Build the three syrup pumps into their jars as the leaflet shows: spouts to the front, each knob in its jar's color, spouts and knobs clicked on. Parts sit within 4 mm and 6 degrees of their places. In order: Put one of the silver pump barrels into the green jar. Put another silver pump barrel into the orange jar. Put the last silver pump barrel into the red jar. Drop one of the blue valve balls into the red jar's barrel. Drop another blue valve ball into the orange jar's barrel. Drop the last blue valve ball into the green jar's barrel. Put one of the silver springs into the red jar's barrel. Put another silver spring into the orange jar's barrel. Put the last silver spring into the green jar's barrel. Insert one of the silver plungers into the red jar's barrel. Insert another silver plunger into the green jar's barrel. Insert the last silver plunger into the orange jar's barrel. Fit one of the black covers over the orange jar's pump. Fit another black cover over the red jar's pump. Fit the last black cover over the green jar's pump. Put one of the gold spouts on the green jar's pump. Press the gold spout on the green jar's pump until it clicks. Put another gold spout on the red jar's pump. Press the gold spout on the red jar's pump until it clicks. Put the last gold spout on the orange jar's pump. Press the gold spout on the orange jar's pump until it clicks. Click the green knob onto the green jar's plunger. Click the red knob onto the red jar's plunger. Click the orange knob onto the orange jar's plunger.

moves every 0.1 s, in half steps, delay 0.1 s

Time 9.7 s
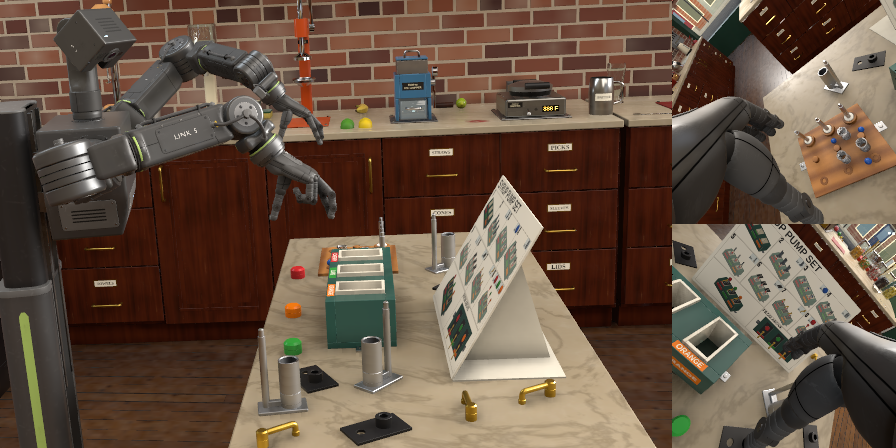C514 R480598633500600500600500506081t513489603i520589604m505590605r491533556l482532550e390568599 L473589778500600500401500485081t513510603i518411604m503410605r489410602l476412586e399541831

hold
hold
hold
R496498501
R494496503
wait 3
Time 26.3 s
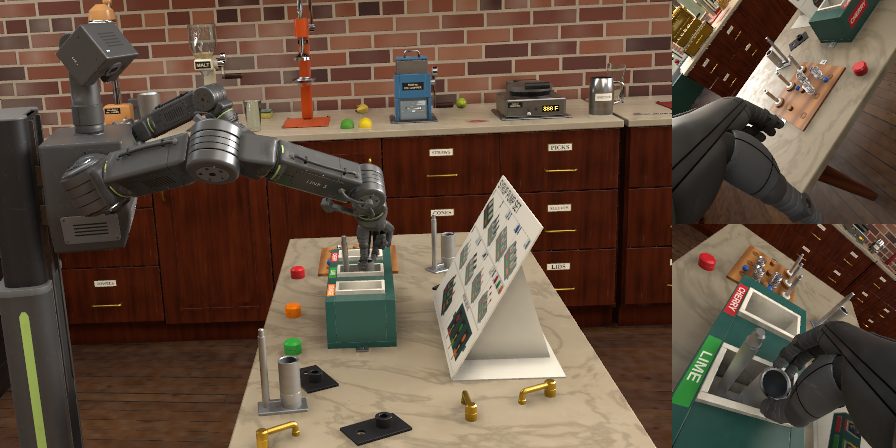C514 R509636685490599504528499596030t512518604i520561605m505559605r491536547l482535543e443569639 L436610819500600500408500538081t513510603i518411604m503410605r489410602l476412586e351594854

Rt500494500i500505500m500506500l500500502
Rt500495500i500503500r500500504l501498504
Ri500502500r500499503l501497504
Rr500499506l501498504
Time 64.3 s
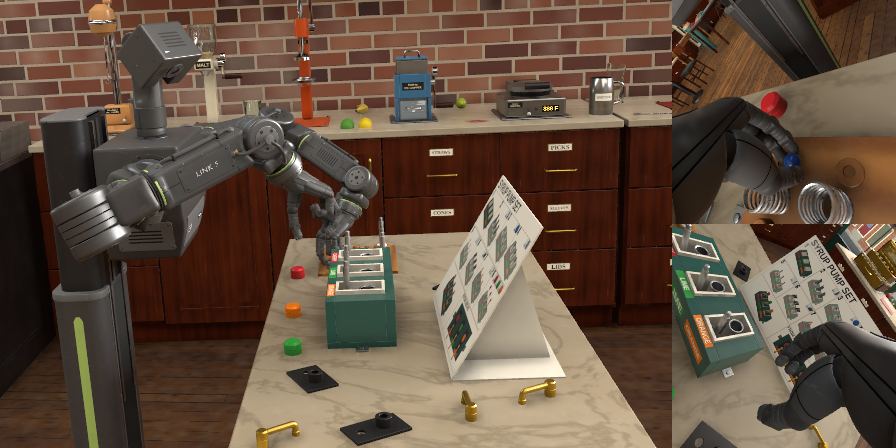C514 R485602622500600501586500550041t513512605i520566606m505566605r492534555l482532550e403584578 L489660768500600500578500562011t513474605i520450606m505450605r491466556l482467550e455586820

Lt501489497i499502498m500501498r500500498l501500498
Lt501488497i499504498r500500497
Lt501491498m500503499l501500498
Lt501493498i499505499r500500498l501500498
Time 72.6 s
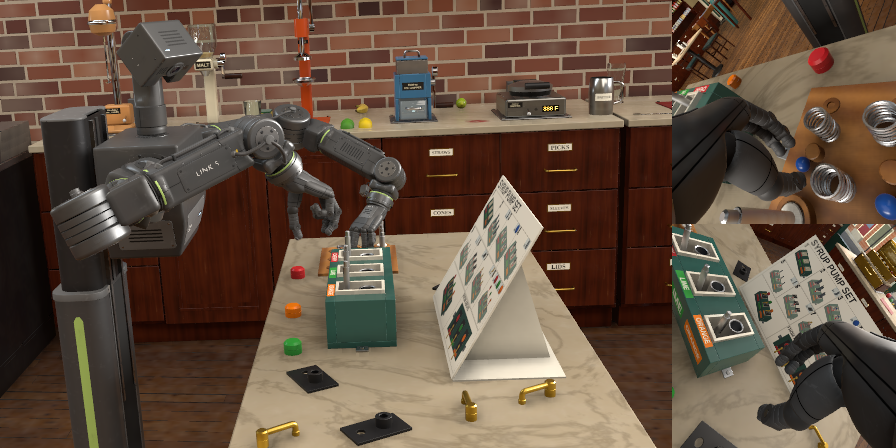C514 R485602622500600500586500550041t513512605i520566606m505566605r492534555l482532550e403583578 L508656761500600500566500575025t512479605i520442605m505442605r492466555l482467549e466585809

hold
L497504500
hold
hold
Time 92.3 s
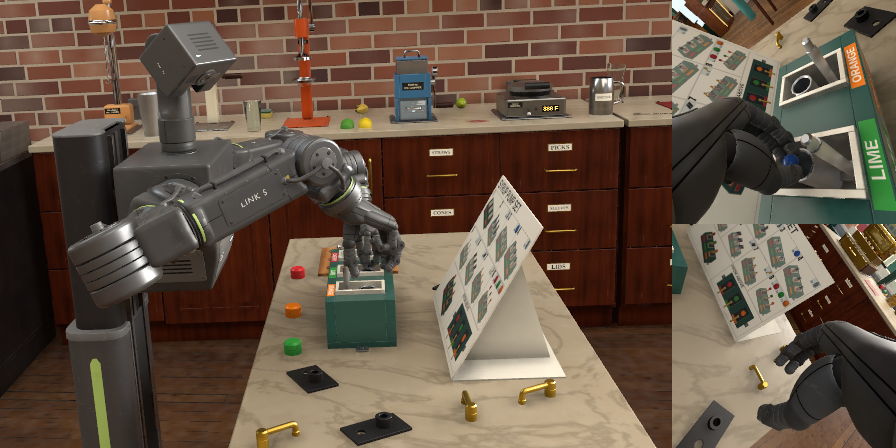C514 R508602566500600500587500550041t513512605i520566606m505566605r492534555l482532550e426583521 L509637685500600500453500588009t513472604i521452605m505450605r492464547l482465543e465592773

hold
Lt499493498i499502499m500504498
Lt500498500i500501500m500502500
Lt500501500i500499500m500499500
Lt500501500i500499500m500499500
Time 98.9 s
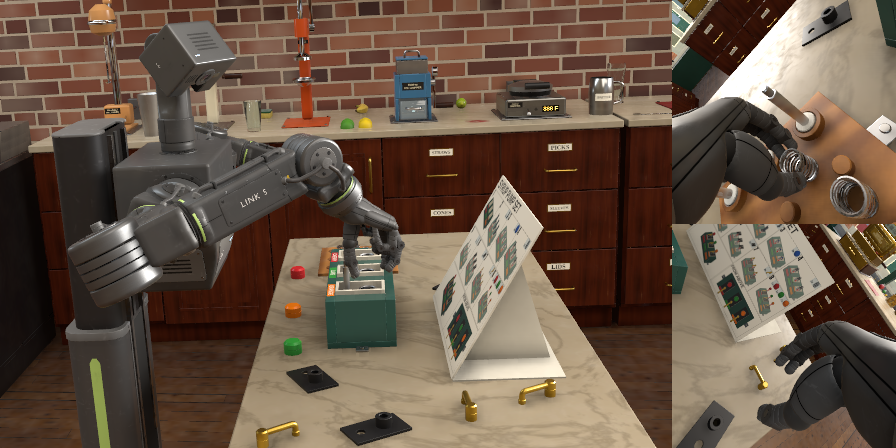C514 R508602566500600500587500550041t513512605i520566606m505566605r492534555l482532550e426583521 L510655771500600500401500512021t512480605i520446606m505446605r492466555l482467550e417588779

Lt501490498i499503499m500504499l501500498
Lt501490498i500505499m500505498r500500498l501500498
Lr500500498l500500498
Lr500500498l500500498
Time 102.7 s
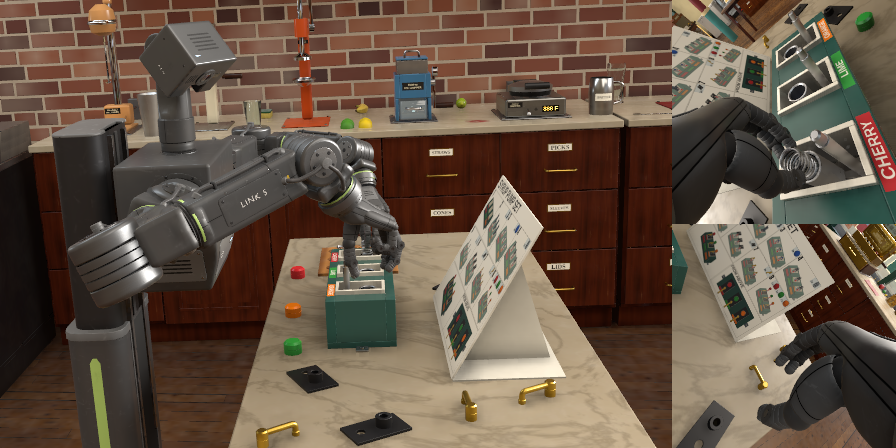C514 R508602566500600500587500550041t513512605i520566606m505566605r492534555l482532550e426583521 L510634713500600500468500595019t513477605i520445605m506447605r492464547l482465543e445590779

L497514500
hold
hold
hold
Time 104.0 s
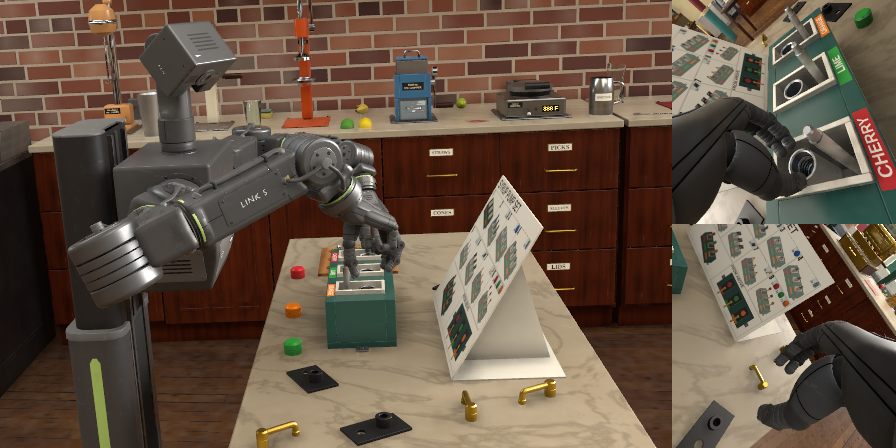C514 R508602566500600500587500550041t513512605i520566606m505566605r492534555l482532550e426583521 L510636713500600500468500595026t513481605i520442606m506443605r492464547l482465543e445590779

Lt500501500r500502505
Lr500500503l500500502
Lr500500502l501500501
Lr500500502l501500501
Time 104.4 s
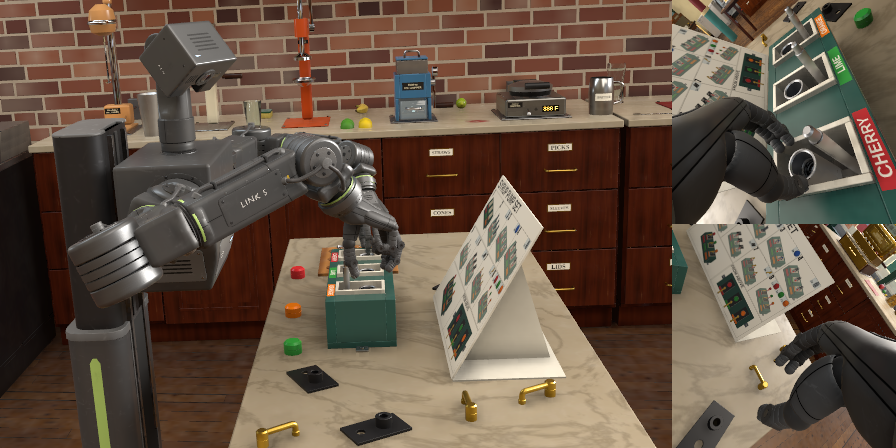C514 R508602566500600500587500550041t513512605i520566606m505566605r492534555l482532550e426583521 L510636713500600500468500595032t512483605i520439606m506438605r492466553l482467547e445590779

hold
Lr500500502l500500501
Ll500500502
hold
Lr500500501
hold
L499496501t500502500i500498500m500498500
L497482506
L495468515
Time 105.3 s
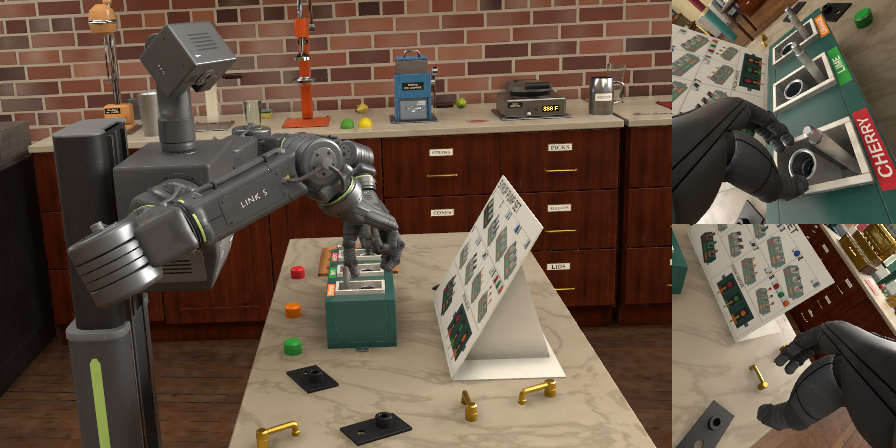C514 R508602566500600500587500550041t513512605i520566606m505566605r492534555l482532550e426583521 L510636713500600500468500595034t512484605i520438606m506437605r492466556l482467550e445590779

L489468546500496500500
L480478577500492500500
L473498604500490500500
Re501500499 L468512617501490501500e416498503
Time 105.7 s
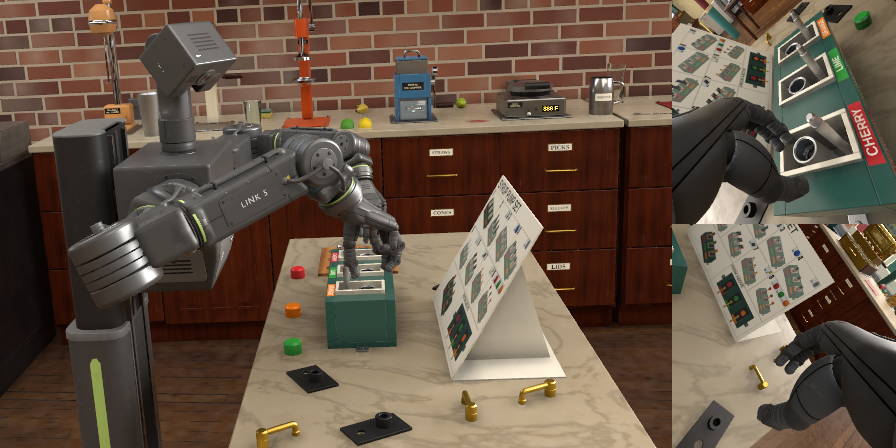C514 R508602566500600501587500550041t513512605i520566606m505566605r492534555l482532550e426583521 L508632724501600500465500594036t512485605i520437606m506436605r492466556l482467550e436588780

L469522621501488501500
L469526621501488501500
L469528621500488500500
L468526620500490500500
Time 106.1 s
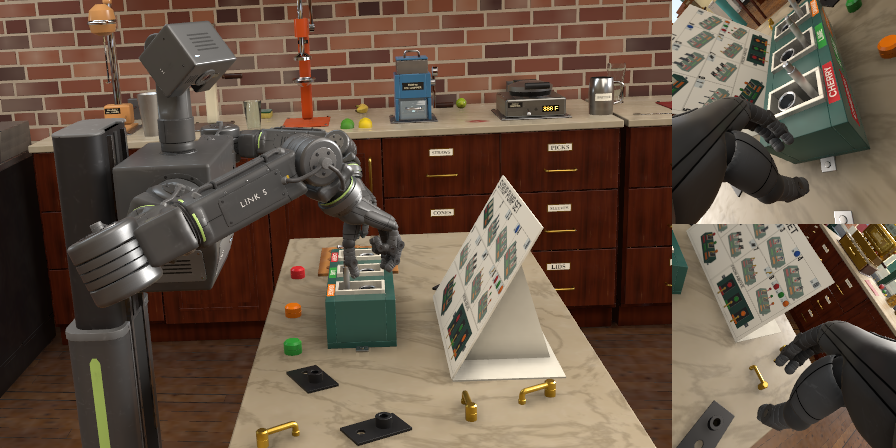C514 R508602566500600501587500550041t513512605i520566606m505566605r492534555l482532550e426583521 L504635741500600500459500591036t512485605i520437606m506436605r492466556l482467550e426588780

L470526615501490501500
L473522604501490501500
L477518583501492501500
L485512559
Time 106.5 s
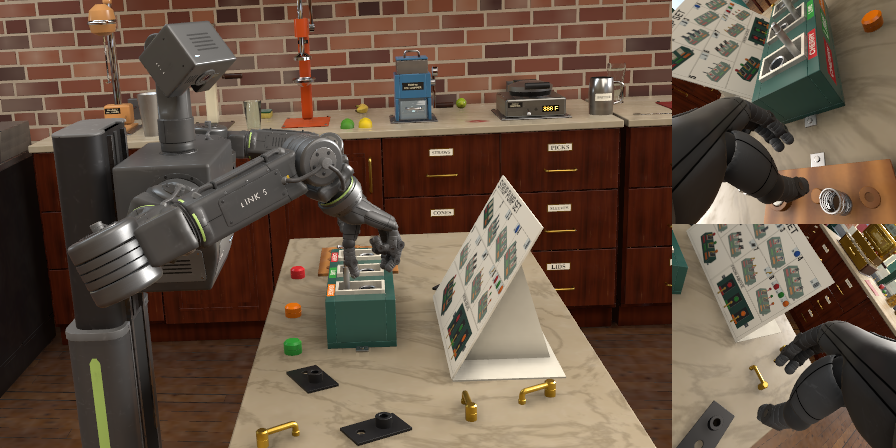C514 R508602566500600500587500550041t513512605i520566606m505566605r492534555l482532550e426583521 L499640760500600499454501589036t512485605i520437606m506436605r492466556l482467550e419588779

L491506534
L495504515503498500500e496508501
hold
hold
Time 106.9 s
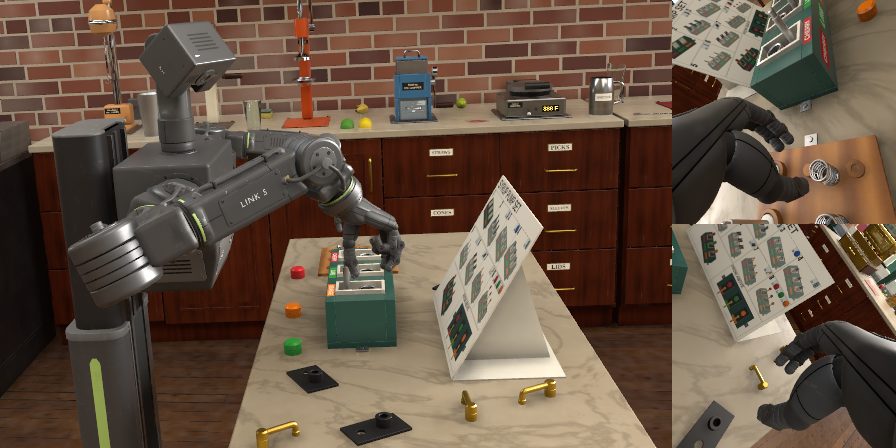C514 R508602566500600500587500550041t513512605i520566606m505566605r492534555l482532550e426583521 L498641766500600500453500588036t512485605i520437606m506436605r492466556l482467550e417588779

L497498500
hold
L496508499
L496524496
L496544496
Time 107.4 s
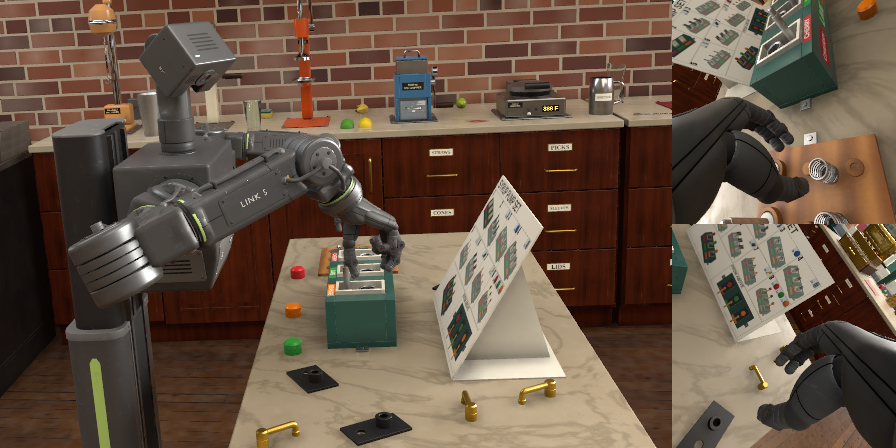C514 R508602566500600500587500550041t513512605i520566606m505566605r492534555l482532550e426583521 L498641766500600500452500588036t512485605i520437606m506436605r492466556l482467550e417589779

L496558496
L497560497499500499500
L496554499
L497538500
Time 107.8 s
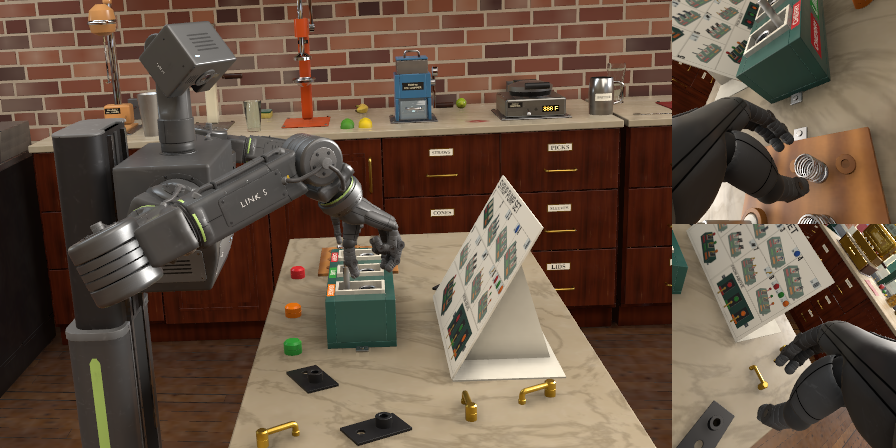C514 R508602566500600500587500550041t513512605i520566606m505566605r492534555l482532550e426583521 L497650765500600500452500588036t512485605i520437606m506436605r492466556l482467550e418589779

hold
hold
hold
hold
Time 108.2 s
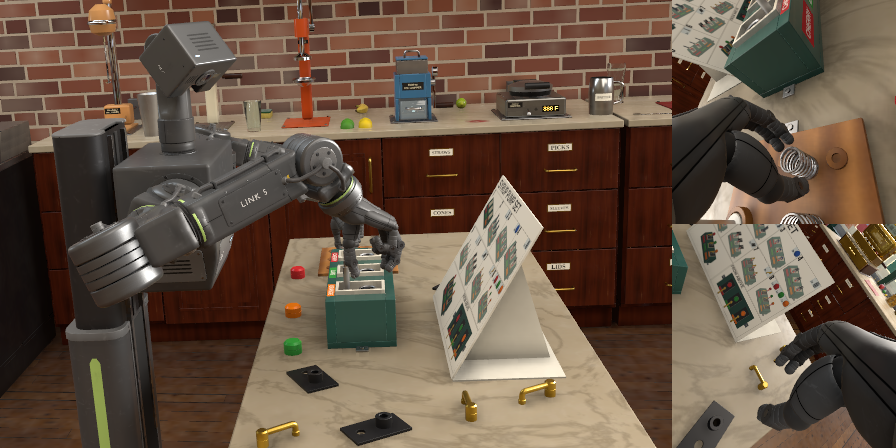C514 R508602566500600500587500550041t513512605i520566606m505566605r492534555l482532550e426583521 L497655765500600500452500588036t512485605i520437606m506436605r492466556l482467550e419589779

Lt500495500i500504500m499504500
Lt500493500i500506500m499505500
Li500506500m500505500
Lt500494500i500506500m500505500
Lt500495500i500506500m500505500
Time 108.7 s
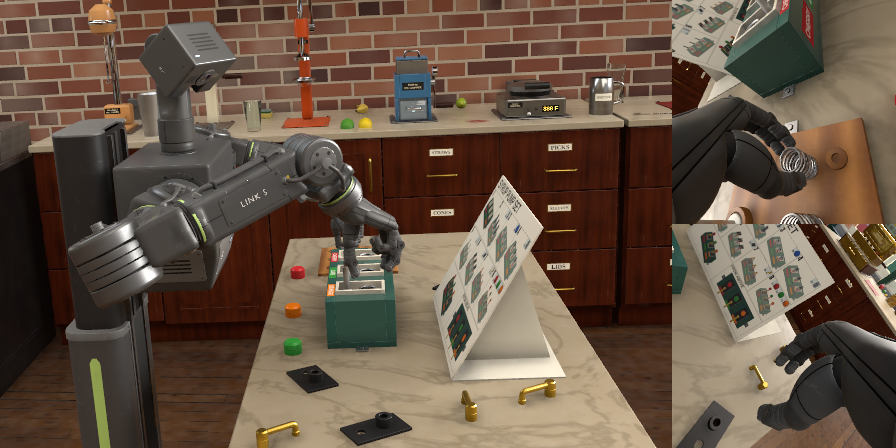C514 R508602566500600500587500550041t513512605i520566606m505566605r492534555l482532550e426583521 L497655765500600500452500588024t512479605i520443606m505441605r492466556l482467550e419589779

Lt500500499i500502500m500505500
Li500501499m500505500
Lt501493499i500505499m500501500
Lt501487498i499506499m500501499r500500498l500500499
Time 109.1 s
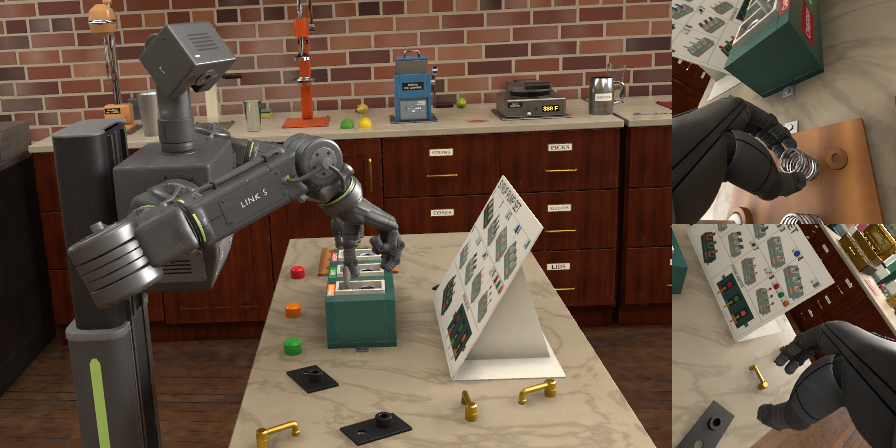C514 R508602566500600500587500550041t513512605i520566606m505566605r492534555l482532550e426583521 L497655765500600500452500588022t512480605i520445606m505446606r492466556l482467550e419589779

Lt501486497m500501498l501500498
Lt501488497i499507498m500503498r500500497
Lt501490497m500504498l501500498
Lr500500498l500500498
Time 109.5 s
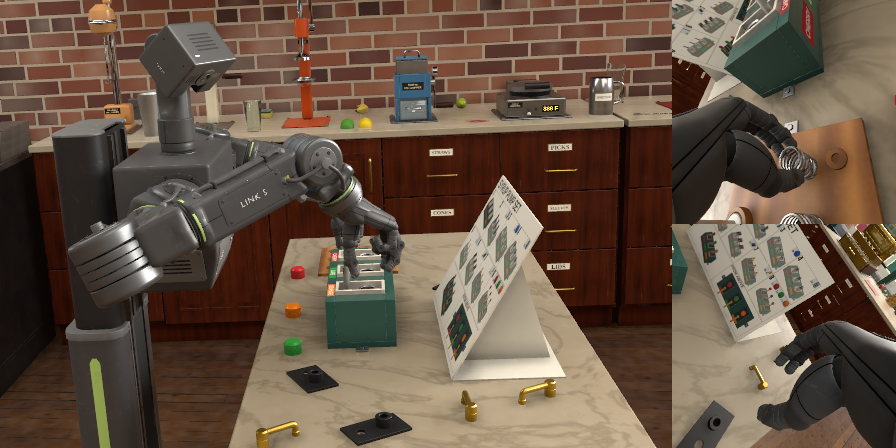C514 R508602566500600500587500550041t513512605i520566606m505566605r492534555l482532550e426583521 L497655765500600500452500588019t512476605i520445606m505444605r492466553l483467548e419589779

Lm500505499r500500498l500500498
Lt502489497r500500498l500500498
Lr500500498l500500498
Lr500500498
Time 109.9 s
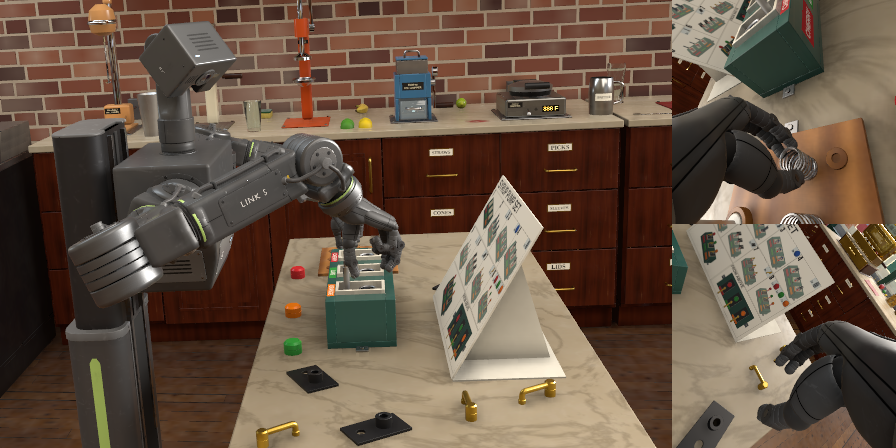C514 R508602566500600500587500550041t513512605i520566606m505566605r492534555l482532550e426583521 L497655765500600500452500588019t512477605i521445606m505445605r492467551l482467546e419589779

L499486499i498508498r500500498l500499498
L499464499
L499430496
L499398493r500499499l500499499
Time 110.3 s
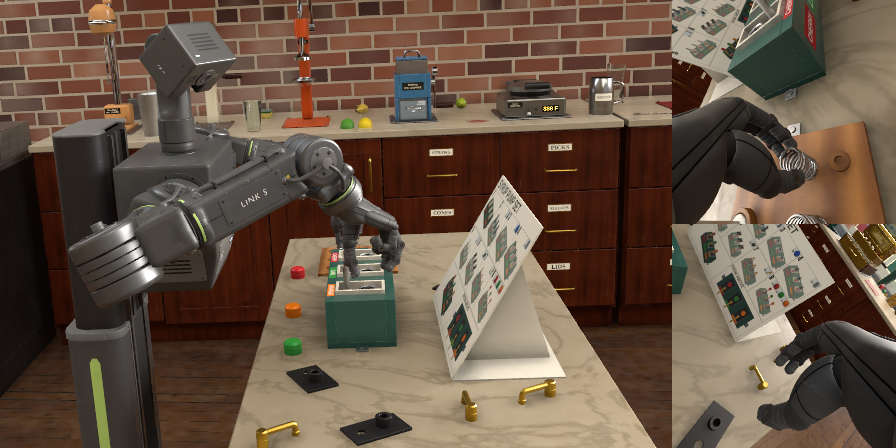C514 R508602566500600500587500550041t513512605i520566606m505566605r492534555l482532550e426583521 L497650765500600500452500588019t512477605i520445606m505445605r492467549l482466544e418589779

L500378480
L501370463t502486497m500505498
L504376438i499509497r499499499
L507390415l500499500
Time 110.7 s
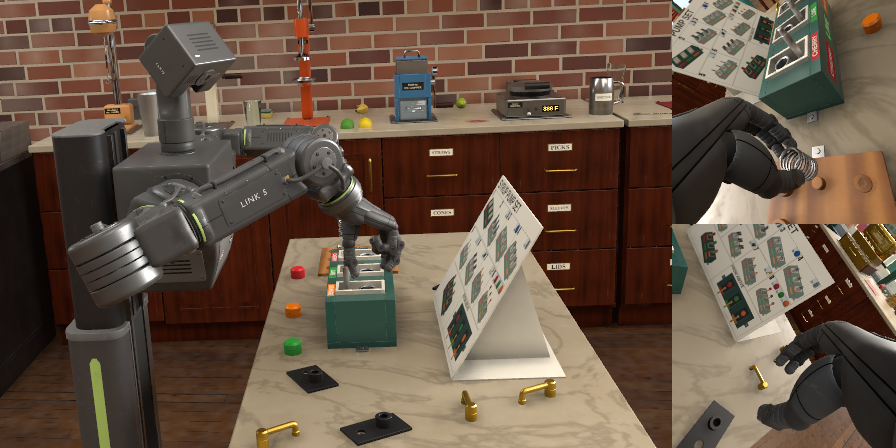C514 R508602566500600500587500550041t513512605i520566606m505566605r492534555l482532550e426583521 L498629760500600500452500588019t512477605i520445606m506445605r492466548l482465543e416587779

L510410393
L512430377t503486496r500499500
L512452366
L514468359
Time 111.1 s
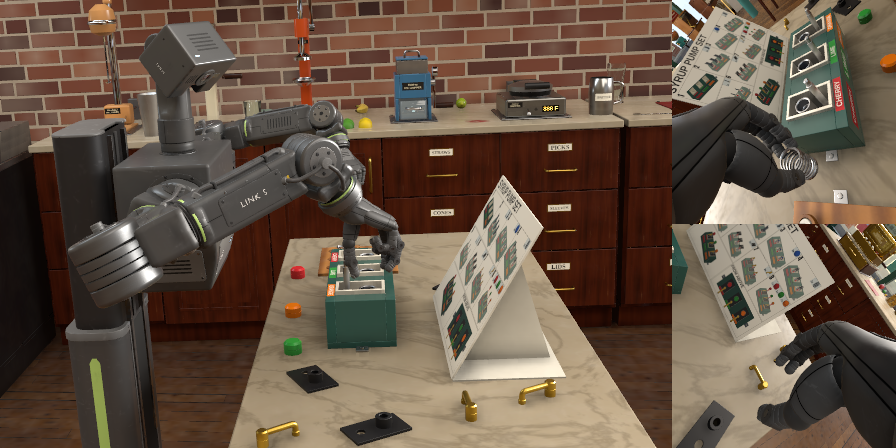C514 R508602566500600500587500550041t513512605i520566606m505566605r492534555l482532550e426583521 L500617744500600501452499588019t513477605i520446606m506445605r491465547l482465543e419587779

L513478355
L513484355
L513488355
L514490353
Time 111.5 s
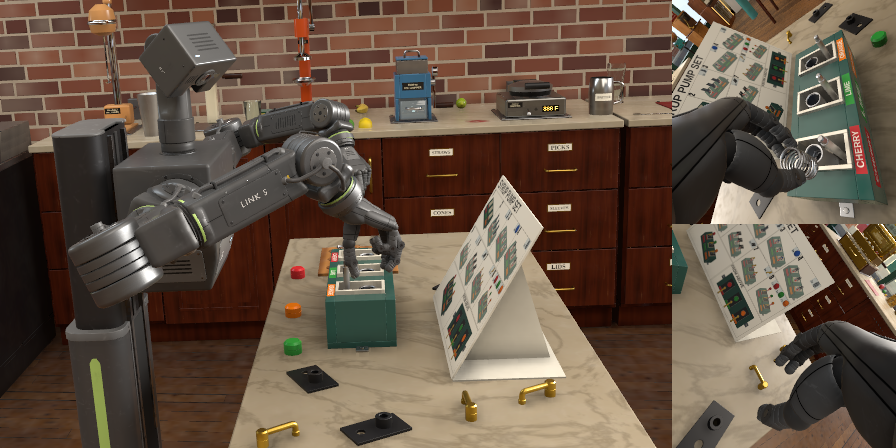C514 R508602566500600500587500550041t513512605i520566606m505566605r492534555l482532550e426583521 L502614720500600501452499588019t513477605i520445606m506445605r492464547l482465543e430586780

L513488352
L513488352e642496466
Re500500500 L513490355e645490455
L511494359
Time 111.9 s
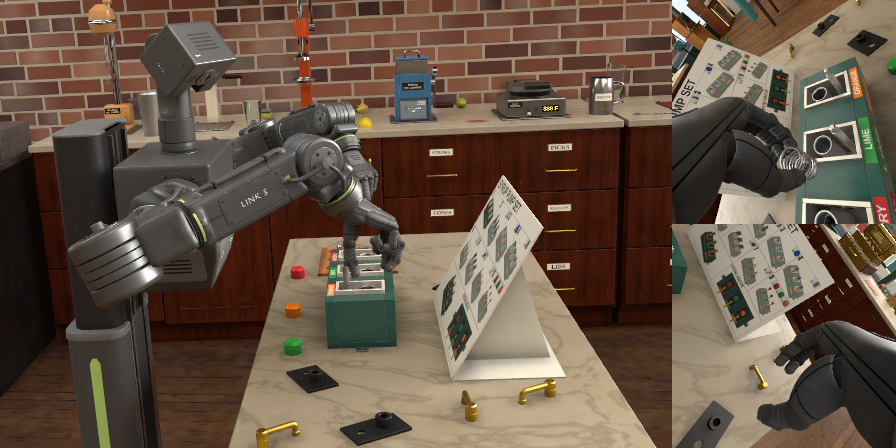C514 R508602566500600500587500550041t513512605i520566606m505566605r492534555l482532550e426583521 L505612696500600501452499588019t513477605i520445606m506445605r492464547l482465543e452587777

L511502364
L511510367
L509524377
L508540387
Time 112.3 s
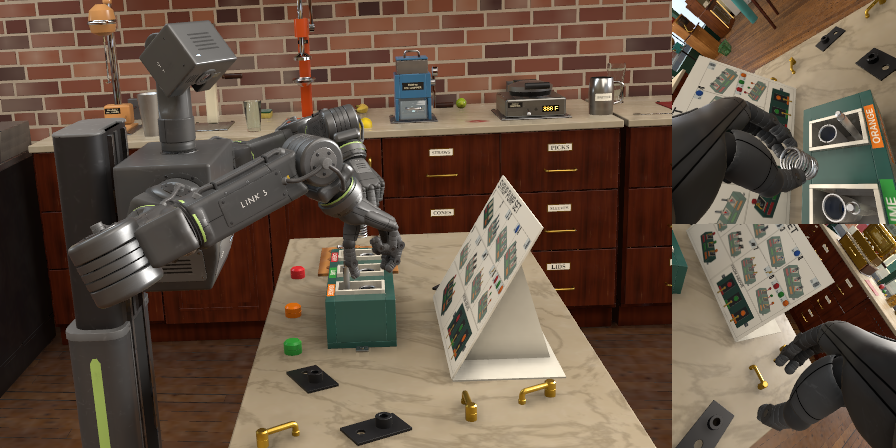C514 R508603566500600500587500550041t513512605i520566606m505566605r492534555l482532550e426583521 L507613674500600501452499588019t513477605i520445606m506446605r492464547l482465543e475586767

L505558410e572518433
L504574435e550526451
L502578462t501486496r500499499
L499572482
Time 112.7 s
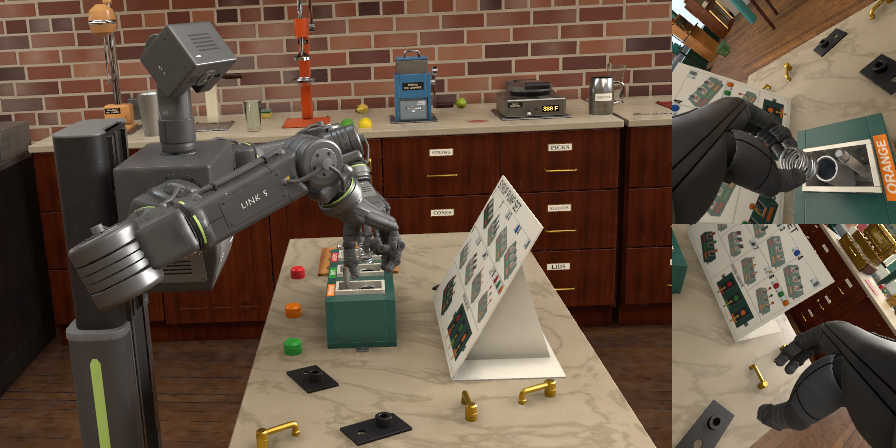C514 R508603565500600500587500550041t513512605i520566606m505566605r492534555l482532550e426584521 L508622660500600500452499588019t513477605i520445606m506446605r492464547l482465543e488588755

L497552494500500500500
L497530500
hold
hold
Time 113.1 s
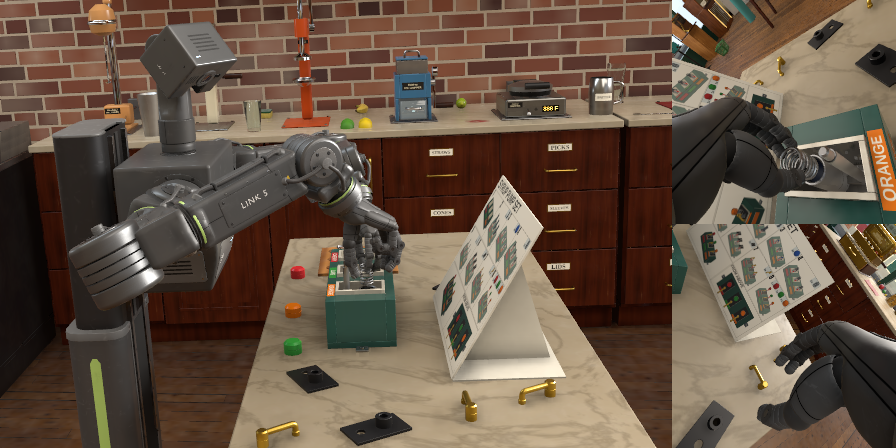C514 R508602566500600501587500550041t513512605i520566606m505566605r492534555l482532550e426584521 L508630658500600500452499588019t513477605i520445606m506445605r492464547l482464543e490593753

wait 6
L500500503
L500504503
L500508503
L499512501
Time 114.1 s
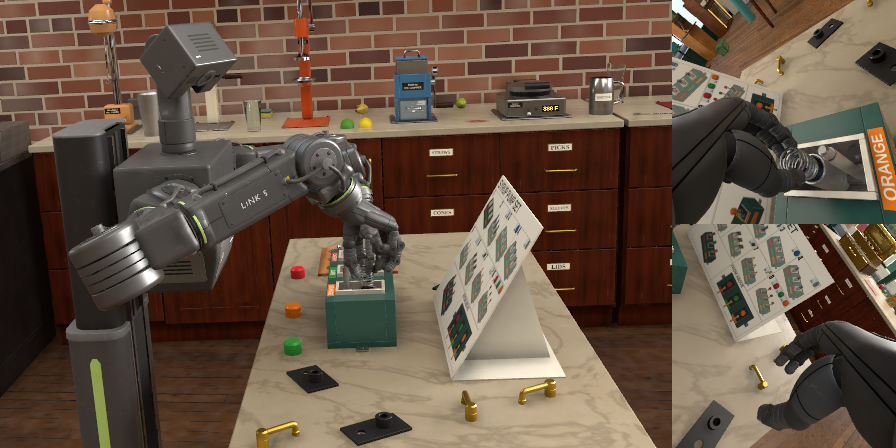C514 R508603566500600501587500550041t513512605i520566606m505566605r492534555l482532550e426584521 L509631658500600500452499588019t513477605i520445606m506445605r492464547l482464543e490593753

L499512501
L497514500
L497514500
L499514501
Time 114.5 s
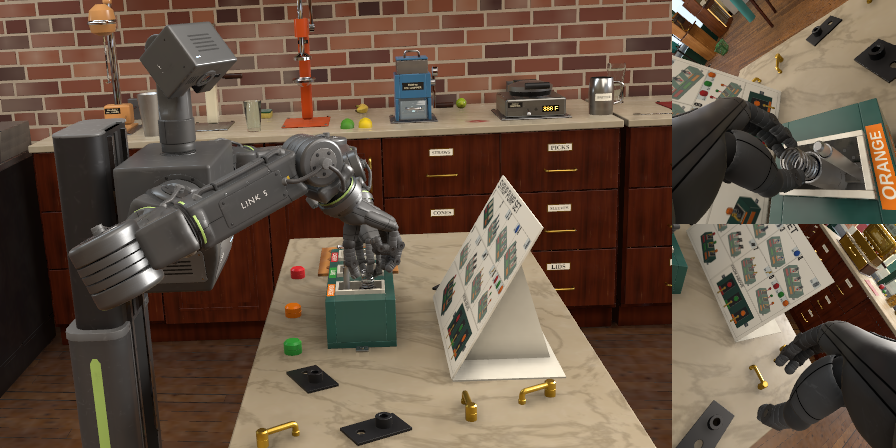C514 R508603566500600501587500550041t513512605i520566606m505566605r492534555l482532550e426584521 L509633658500600500452499588019t513477605i520445606m506445605r492464547l482464543e490594753

L499514501
L499512501
L499510501
hold
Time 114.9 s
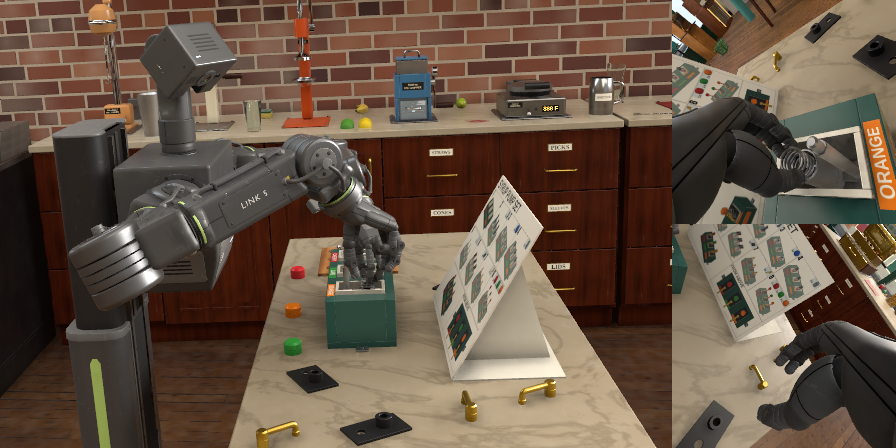C514 R508603566500600501587500550041t513512605i520566606m505566605r492534555l482532550e426584521 L509636658500600500452499588019t513477605i520445606m506445605r492464547l482464543e489596753

hold
hold
Lt501488497i499508498m499504499
Lt500495499i499503499m500502499
Lt500501500i500499500m500499500
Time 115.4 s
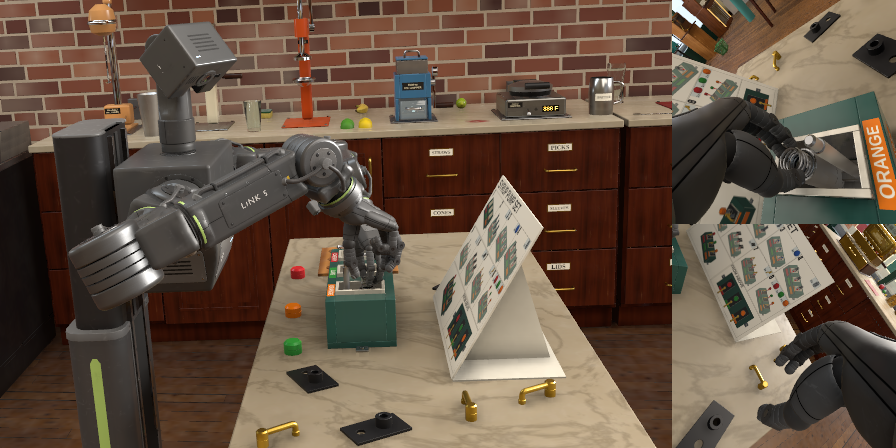C514 R508603566500600501587500550041t513512605i520566606m505566605r492534555l482532550e426584521 L509636658500600500452499588019t513477605i521445606m505445605r492464547l482464543e489596753

Li500499500
Lt500502500i500498500m500498500
Lt500502500i500498500m500498500
Lt500505500i500495500m500496500
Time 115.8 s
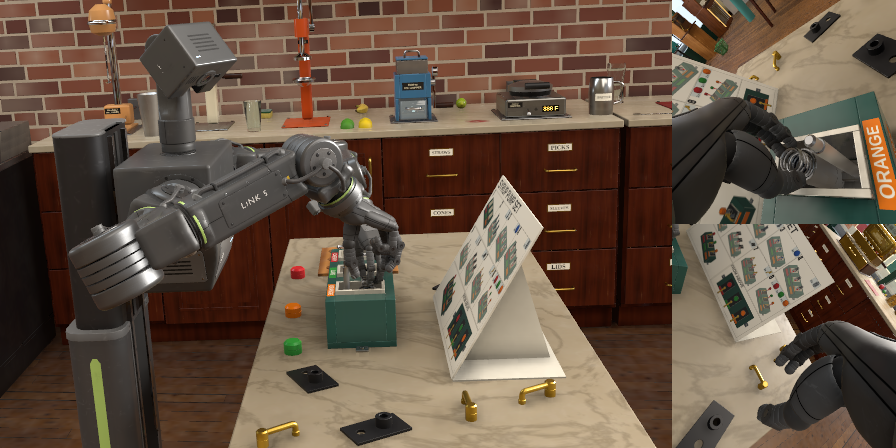C514 R508603566500600501587500550041t513512605i520566606m505566605r492534555l482532550e426584521 L509636658500600500452499588023t512479605i521443606m505444605r492464547l482464543e489596753

Li500495500m500495500r500500501l500500502
Lr500502505l501502504
Li499499500r500501504l501503504
Lr500502505l501502504
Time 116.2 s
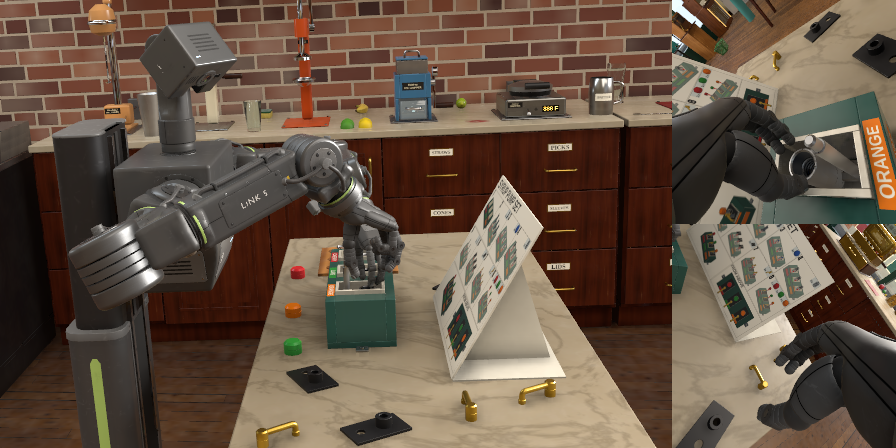C514 R508603566500600501587500550041t513512605i520566606m505566605r492534555l482532550e426584521 L509636658500600500452499588032t512483605i521438606m505439605r492464548l482465545e489596753

Lr500501504l500500502
Lr500501504l500500502
Lr500500502
Lr500500501l500500501
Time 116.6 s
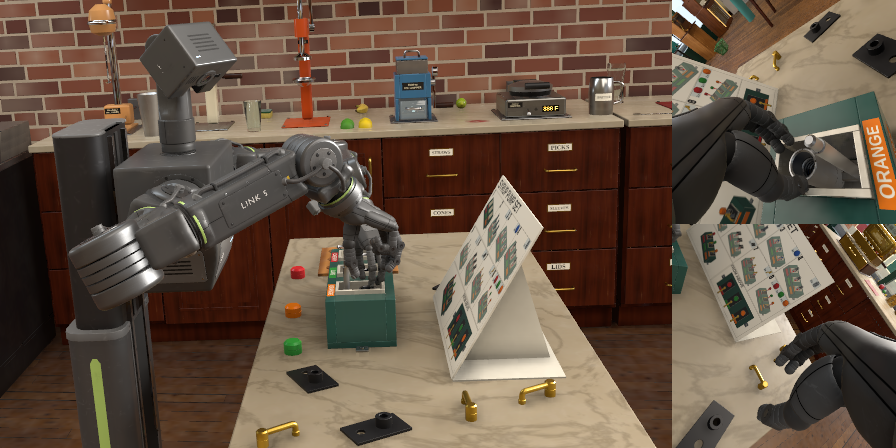C514 R508603566500600501587500550041t513512605i520566606m505566605r492534555l482532550e426584521 L509636658500600500452499588033t512484605i520438606m505438605r492466554l482467549e489596753

Ll500500501
Lt500499500
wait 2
L497478503t500502500i500498500m500498500
L497456508
L494432534
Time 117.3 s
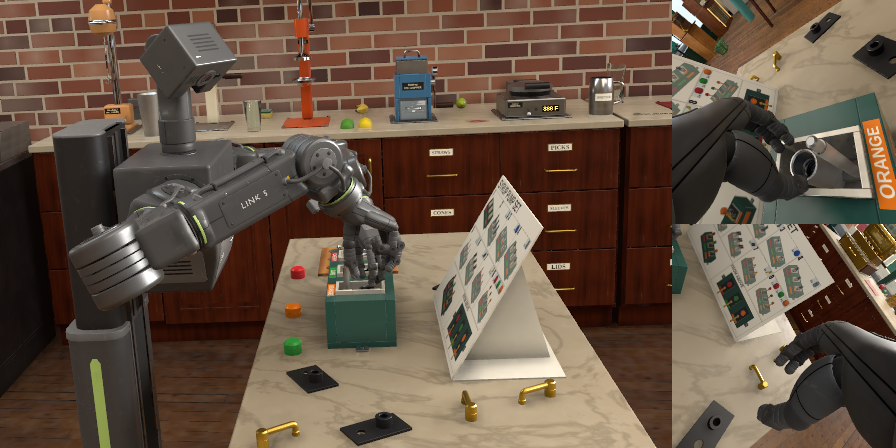C514 R508603566500600501587500550041t513512605i520566606m505566605r492534555l482532550e426584521 L509635658500600500452499588034t512484605i520437606m505437605r492466555l482467550e489596753

L490422565
L487432602
L484448624
L482468637
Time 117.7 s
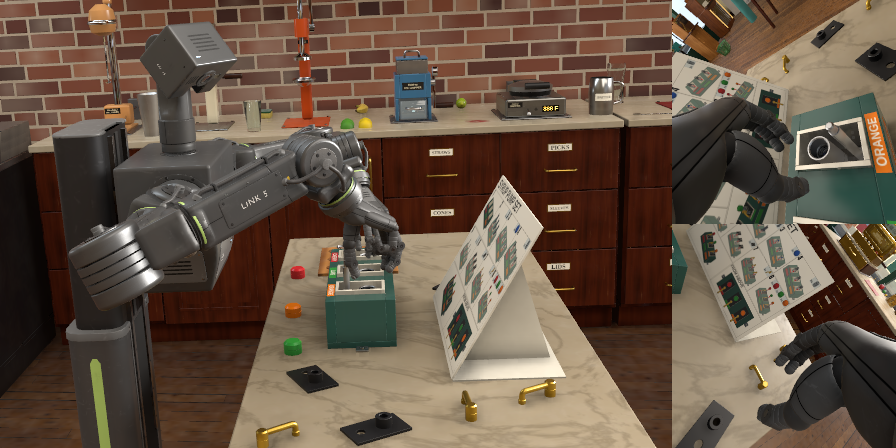C514 R508603565500600501587500550041t513512605i520566606m505566605r492534555l482532550e426584521 L507623669500600500452500588036t512485605i520436606m505436605r492466555l482467550e483590760

L482480643500500500500
L482490643
L483496644
L483498644
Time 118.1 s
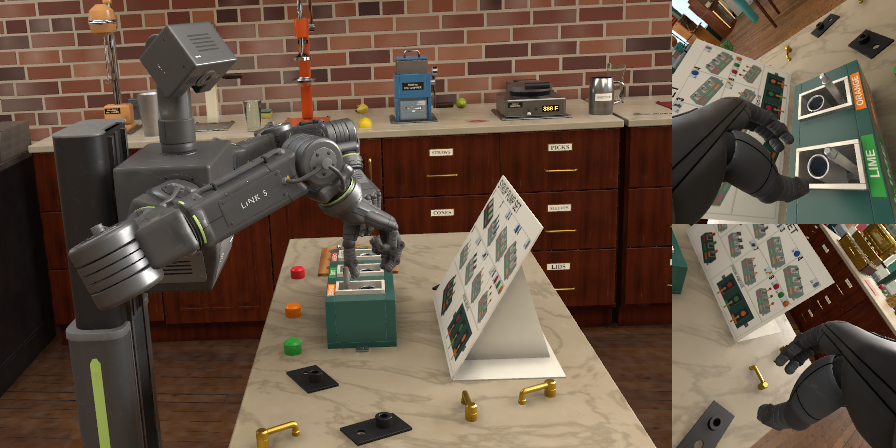C514 R508602566500600501587500550041t513512605i520566606m505566605r492534555l482532550e426584521 L505620692500600500452501588036t512485605i520436606m505436605r492466555l482467550e460589775

L482498645
L482500645
L482500645
L482500645e405494500
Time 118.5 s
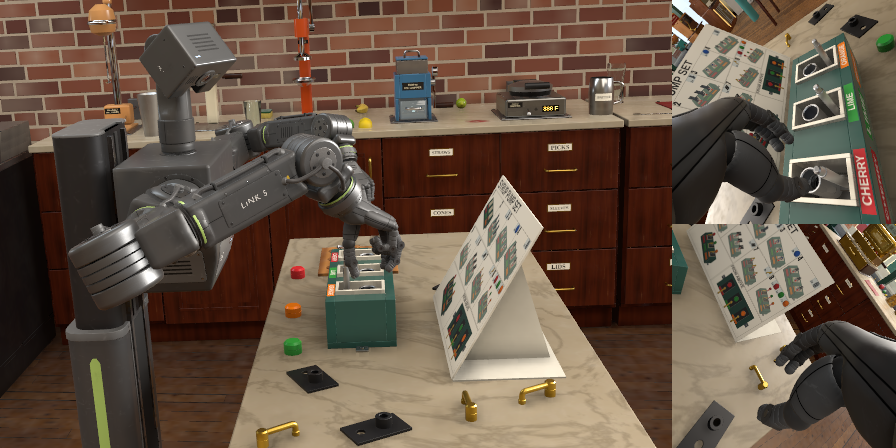C514 R508602566500600501587500550041t513512605i520566606m505566605r492534555l482532550e426584521 L503620716500600500452501588036t512485605i520436606m505436605r492466555l482467550e437587780

L482500645e418500496
L482500645
L482502643
L482506640e459488492
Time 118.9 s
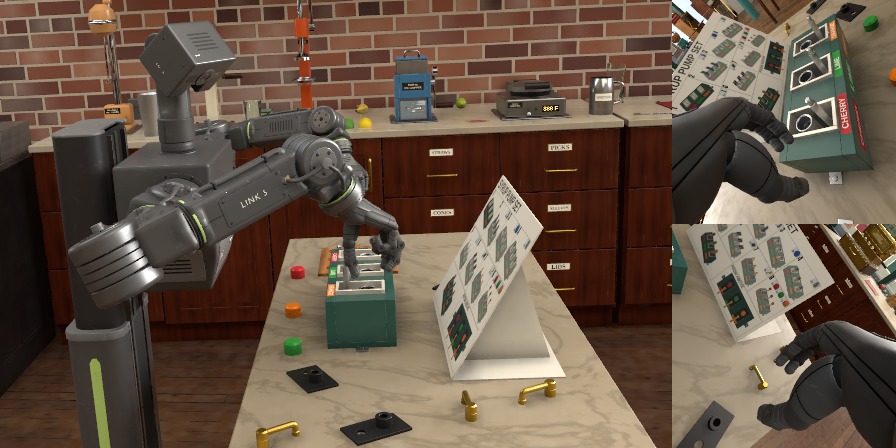C514 R508602566500600501587500550041t513512605i520566606m505566605r492534555l482532550e426583521 L500620742500600499452501588036t512485605i520436606m505436605r492466555l482467550e420587779

L482510637e470472492
L482518631e480466494
L484526624e493462496
L485540611e504474499
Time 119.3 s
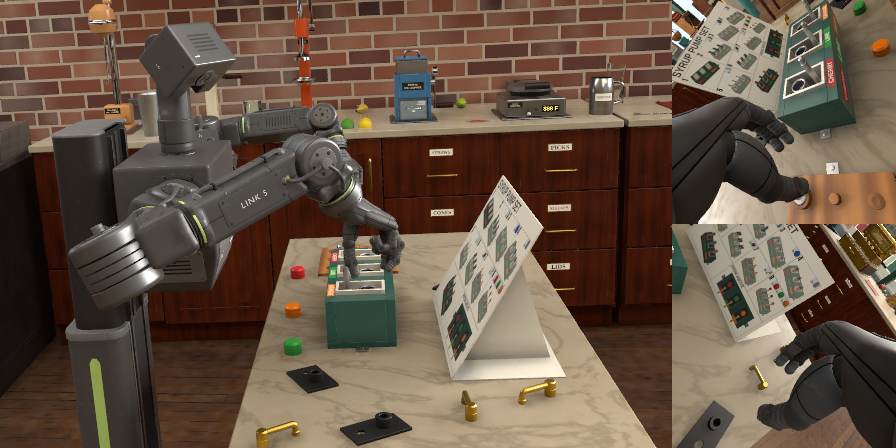C514 R508602566500600501587500550041t513512605i520566606m505566605r492534555l482532550e426584521 L498622761500600499452501588036t512485605i520436606m505436605r492466555l482467550e416584779

L487556599
L489570575
L492580552
L495576530
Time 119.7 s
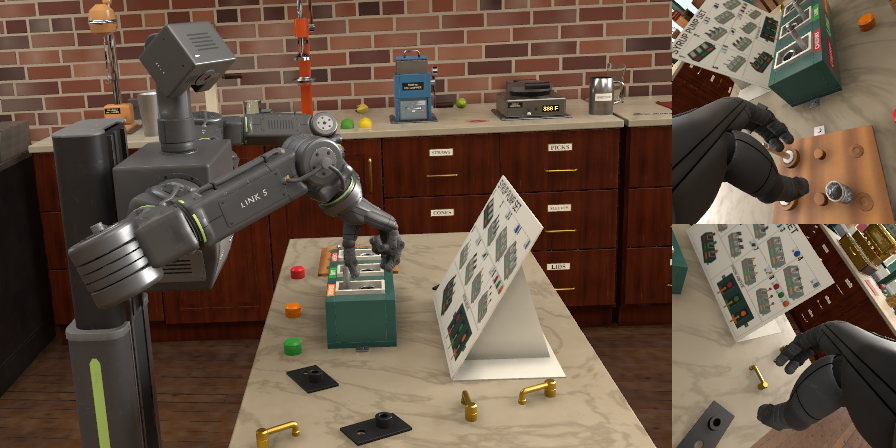C514 R508602566500600500587500550041t513512605i520566606m505566605r492534555l482532550e426583521 L496631777500600499452501588036t512485605i520436606m505436605r492466555l482467550e417581778

L496564513
L497542503
hold
L497506500
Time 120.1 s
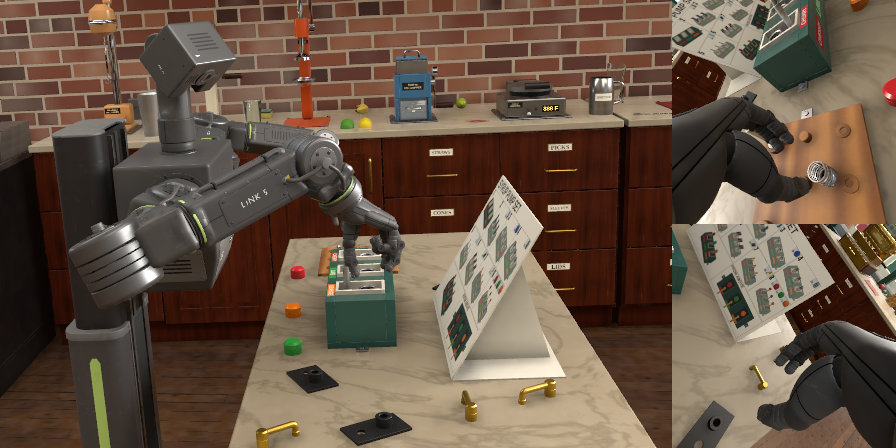C514 R508602566500600500587500550041t513512605i520566606m505566605r492534555l482532550e426583521 L496641779500600500452500588036t512485605i520436606m505436605r492466555l482467550e419582779

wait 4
L499498499
hold
hold
L500514497
L500530497499500499500
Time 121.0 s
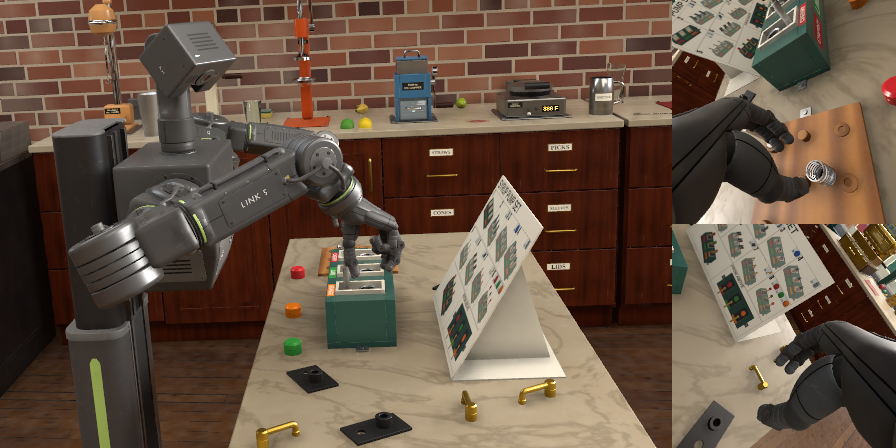C514 R508602566500600500587500550041t513512605i520566606m505566605r492534555l482532550e426583521 L496641779500600500452500588036t512485605i520436606m505436605r492466555l482467550e419582779

L500550497
L500558497
L500558497
L499546499
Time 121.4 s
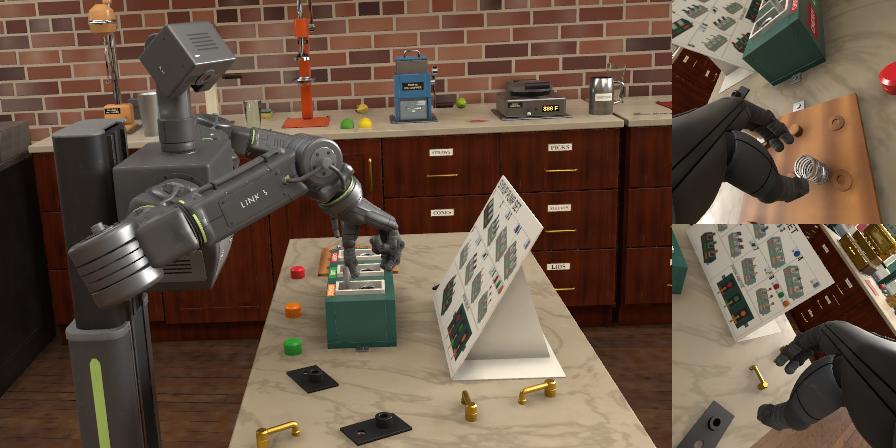C514 R508602566500600500587500550041t513512605i520566606m505566605r492534555l482532550e426583521 L496649779500600499452501588036t512485605i520436606m505436605r492466555l482467550e421583779

L497528500
hold
L499504499
L499500499
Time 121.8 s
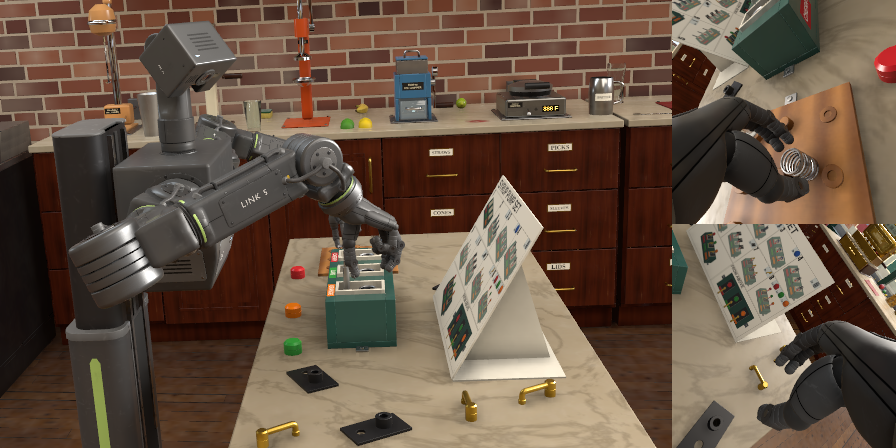C514 R508602566500600500587500550041t513512605i520566606m505566605r492534555l482532550e426583521 L496654779500600499452501588036t512485605i520436606m505436605r492466555l482467550e422584780

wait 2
Lt500492500i500507500m500505500
hold
Li500507500m500505500
Lt500494499i500507499m500505500
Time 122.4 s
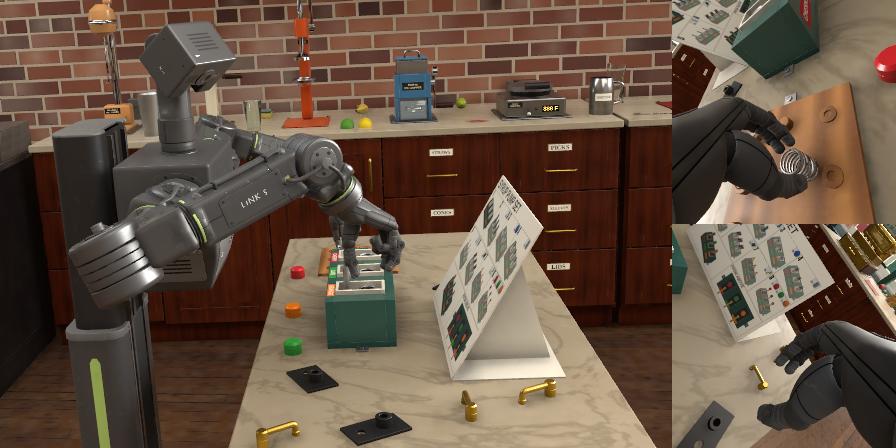C514 R508602566500600500587500550041t513512605i520566606m505566605r492534555l482532550e426583521 L496654779501600500452501588027t512480605i520441606m505440605r492466555l482467550e422584780

Lt500499499i500503499m500505500
Lm500505500
Lm500506500
Lt501496499m500501499
